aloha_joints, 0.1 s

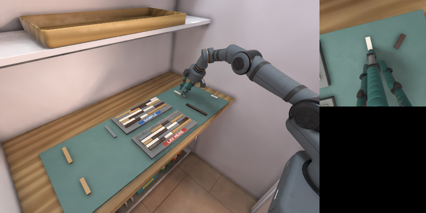R joints 47 -25 73 38 -3 54 -70, 764 -305 52, 40 -1 -92, 43 -88 19, 38. Torso joints 750. Camera 256 472 612, 54 -58 -61, -71 -70 4
[0.817, -0.442, 1.281, 0.669, -0.058, 0.948, -1.221, 0.30, 0.750]

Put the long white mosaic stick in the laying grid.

[0.760, -0.380, 1.333, 0.608, -0.065, 0.961, -1.219, 0.30, 0.750]
